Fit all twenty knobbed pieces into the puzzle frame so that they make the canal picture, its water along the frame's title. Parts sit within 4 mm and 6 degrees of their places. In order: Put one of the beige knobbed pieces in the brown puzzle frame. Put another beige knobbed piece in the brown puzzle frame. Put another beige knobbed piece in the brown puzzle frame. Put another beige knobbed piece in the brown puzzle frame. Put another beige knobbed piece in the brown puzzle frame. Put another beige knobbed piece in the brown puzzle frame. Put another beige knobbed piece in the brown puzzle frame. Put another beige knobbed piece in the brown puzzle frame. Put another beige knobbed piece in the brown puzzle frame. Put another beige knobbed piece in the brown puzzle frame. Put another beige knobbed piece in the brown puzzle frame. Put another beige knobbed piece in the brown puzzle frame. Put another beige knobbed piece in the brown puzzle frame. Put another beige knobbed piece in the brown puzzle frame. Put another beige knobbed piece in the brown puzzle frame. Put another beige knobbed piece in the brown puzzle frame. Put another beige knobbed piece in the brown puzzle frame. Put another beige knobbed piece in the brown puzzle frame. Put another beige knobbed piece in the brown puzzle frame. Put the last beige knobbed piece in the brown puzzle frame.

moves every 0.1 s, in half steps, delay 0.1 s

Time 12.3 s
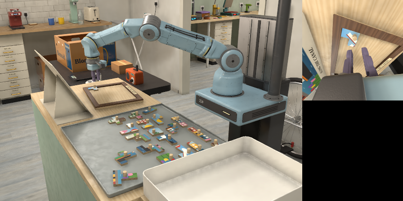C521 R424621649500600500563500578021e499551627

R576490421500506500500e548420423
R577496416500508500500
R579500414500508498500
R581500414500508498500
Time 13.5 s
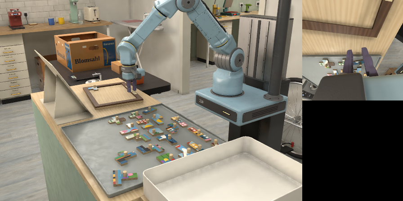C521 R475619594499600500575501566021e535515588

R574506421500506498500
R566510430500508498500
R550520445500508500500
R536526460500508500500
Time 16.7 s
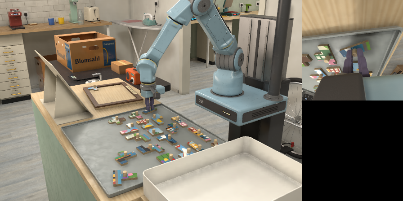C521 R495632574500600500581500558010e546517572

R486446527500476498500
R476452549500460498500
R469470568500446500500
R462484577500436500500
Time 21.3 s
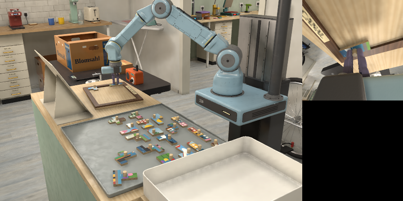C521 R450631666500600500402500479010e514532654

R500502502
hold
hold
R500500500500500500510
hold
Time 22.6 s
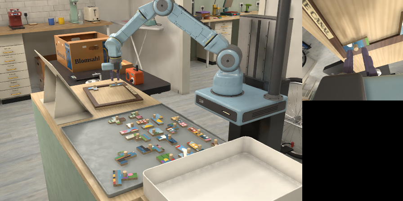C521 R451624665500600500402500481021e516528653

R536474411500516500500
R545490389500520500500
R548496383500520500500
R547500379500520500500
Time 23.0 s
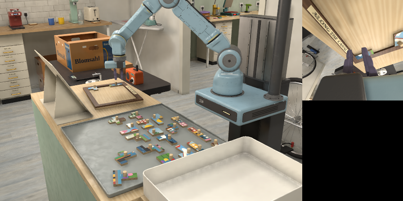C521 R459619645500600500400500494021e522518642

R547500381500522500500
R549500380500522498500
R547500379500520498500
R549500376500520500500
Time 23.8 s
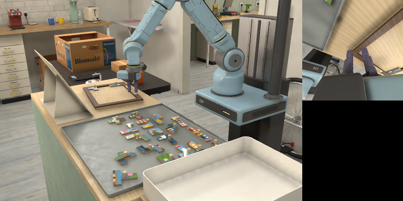C521 R480619593500600500403500526021e532509611

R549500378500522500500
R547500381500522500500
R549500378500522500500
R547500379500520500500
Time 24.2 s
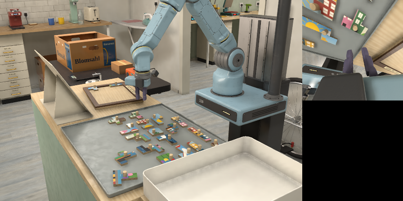C521 R491619566500600500409500541021e539509595

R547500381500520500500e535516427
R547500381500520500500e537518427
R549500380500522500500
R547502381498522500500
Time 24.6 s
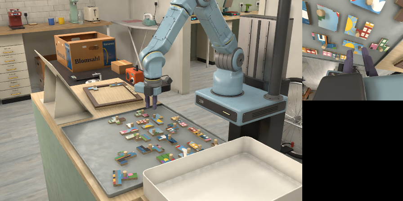C521 R501619540500600500416500555021e546512580

R547502381498520500500
R543506392500520500500
R539510404500520500500
R528520426500522500500
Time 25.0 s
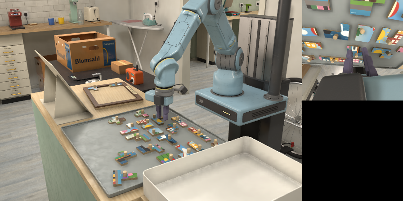C521 R511620516500600500426500568021e553518565

R520528448500520500500
R513530469498516500500
R506526487498512500500
R502518498
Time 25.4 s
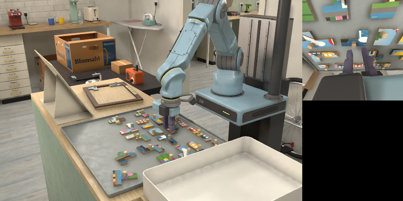C521 R515626506500600500437500578021e556526556

R500514498500502500500
hold
hold
hold
hold
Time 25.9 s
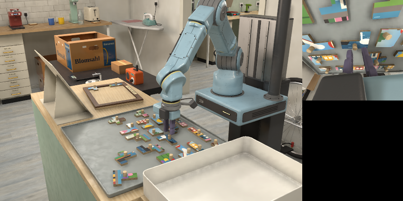C521 R515628505500600500438500578021e555527555

R498506500500502500500
R498512498500504500500
R498516498
R500516498
R500516500
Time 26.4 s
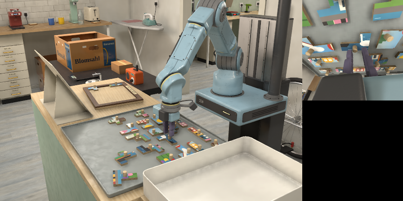C521 R515630505500600500439500579021e555528554

R500512500
R500508502
R500506502
hold
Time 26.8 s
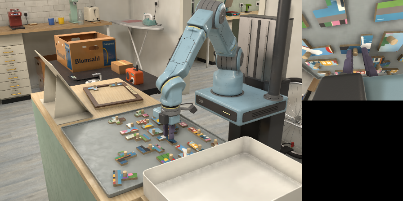C521 R515633505500600500439500579021e554530553

hold
hold
R498500500500500500479
hold
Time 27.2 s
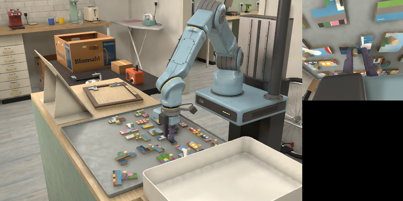C521 R515633505500600500439500579020e554530553

R500500500
hold
hold
hold
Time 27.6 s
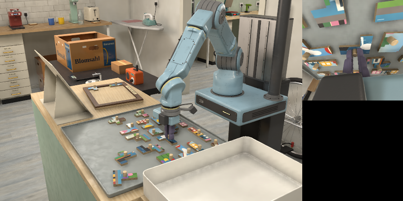C521 R515633505500600500439500579010e554530553

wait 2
R500484500
R498468502
R494450513
R489444530
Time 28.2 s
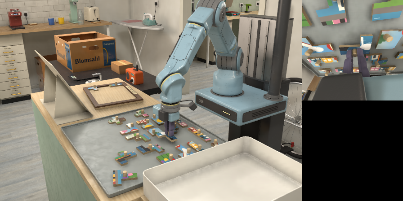C521 R514629506500600500439500579010e555528554

R478452562500502500500
R468468590
R459484608
R456494615502502500500
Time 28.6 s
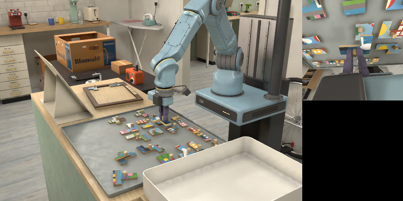C521 R509620521500600500440500580010e554519564

R456498617502504500500
R458500616
R458500616500502500500
R457500619e475482555
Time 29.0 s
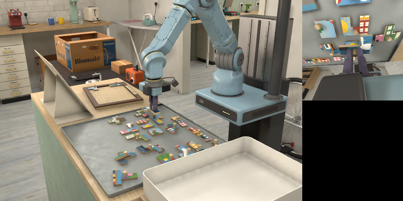C521 R500619546500600500441500581010e549512577

R457500619500502500500e475486555
R456500617500502500500e473490557
R456500617
R456498617500502500500
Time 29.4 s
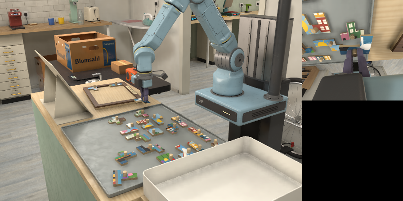C521 R490620572500600500442500582010e543509589

R456498617500504500500
R457500619
R457502619502502500500
R458500616
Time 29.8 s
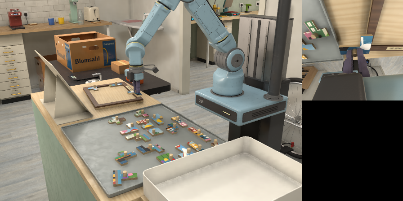C521 R481619597500600500444500583010e536508603

R458500614500502500500
R458500614
R456500617500504500500
R458500614
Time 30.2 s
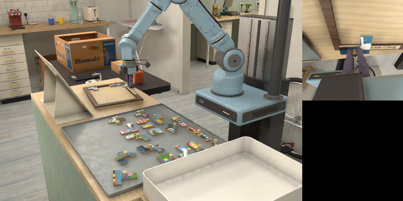C521 R470619625500600500445500584010e528512619

R460500612
R462504601500502500500
R468508588
R473514571500502502500
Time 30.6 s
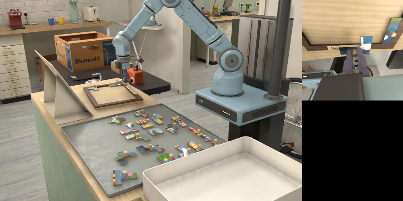C521 R462620648501600500446501584010e522517632

R481522548
R489528530502502500500
R494528515
R499522504
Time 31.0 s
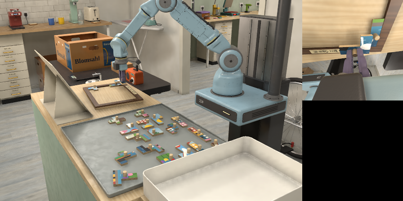C521 R459625655500600500447500585010e519521636

R500514500
R500508498
R500504500
hold
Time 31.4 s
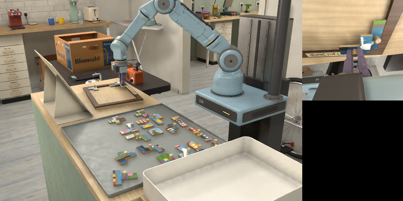C521 R459628656500600501447500585010e517523636

hold
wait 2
R500504498
R500508498
R500510500
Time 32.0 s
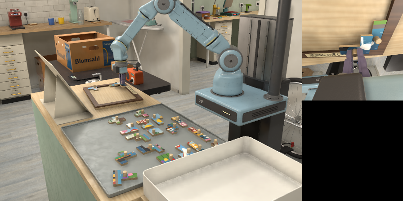C521 R459628655500600501447500585010e517523636

R500508500
R500506500
R500506500
R502508502
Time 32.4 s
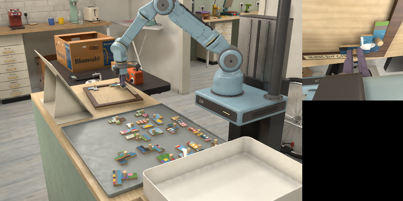C521 R459630655500600501447500585010e516524636

R503508504
R503506504
R502506502
hold
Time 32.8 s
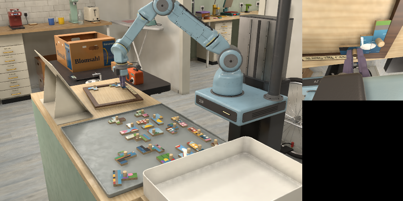C521 R460632656500600501447500585010e516525637

hold
R500500500500500500500
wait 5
R500500502500500500510
hold
hold
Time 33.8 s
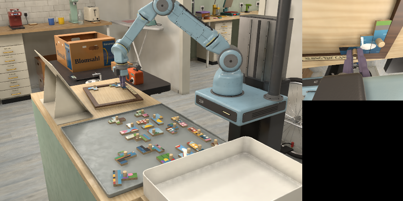C521 R460632656500600500447500585014e516525637

hold
R500492498
R500476498
R503460491500498500500
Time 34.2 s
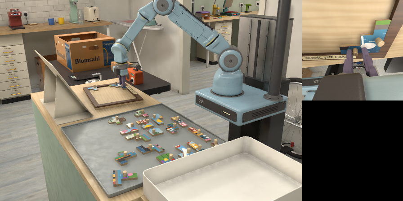C521 R460631656500600500447500585021e516524637

R507448481500492500500
R519452454500486500500
R532466422498480500500
R540482398500474498500
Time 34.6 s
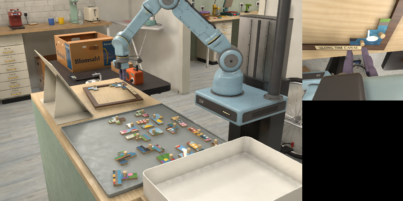C521 R463621649500600500441500581021e521518634

R544494387500472500500
R547500381500472500500
R551500378500472500500
R549500376500472498500
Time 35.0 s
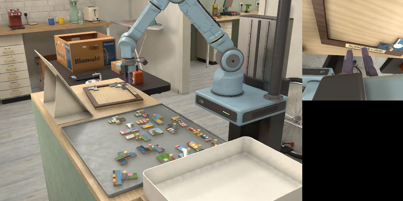C521 R473619624500600500426500567021e529511623

R547498381500472498500
R548498383498472500500
R549500380498472500500
R547500381500472500500
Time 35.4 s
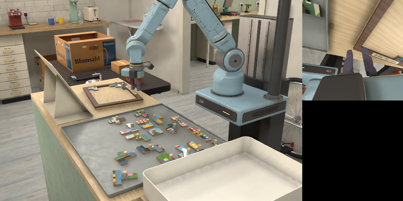C521 R483619598500600500413500550021e535507612

R547500379500472500500
R548500383500472500500
R547500381500472500500
R547500381500472500500
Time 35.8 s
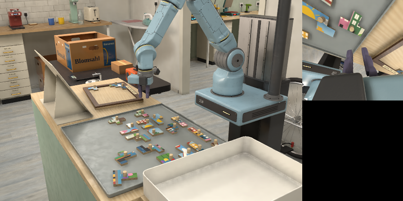C521 R495619568500600500404500527021e541507597

R547500381500472500500
R549500380500472500500
R549500378500472500500
R547500381498472498500
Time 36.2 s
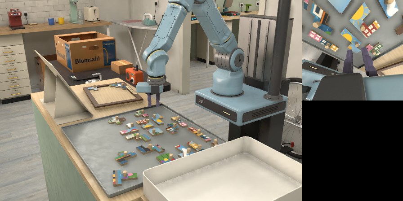C521 R504619546500600500400500509021e544509588

R547500381498472498500e518526438
R547500379500472500500e522530434
R549500378500472502500
R547500381500472500500
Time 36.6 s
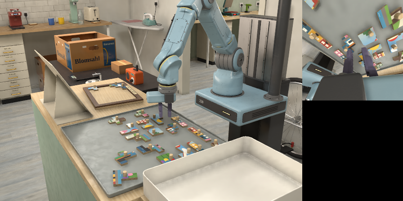C521 R514619519500600500401500488021e547515574

R549500380500472500500
R546504387498472500500
R542508398498472500500
R531514420500472500500
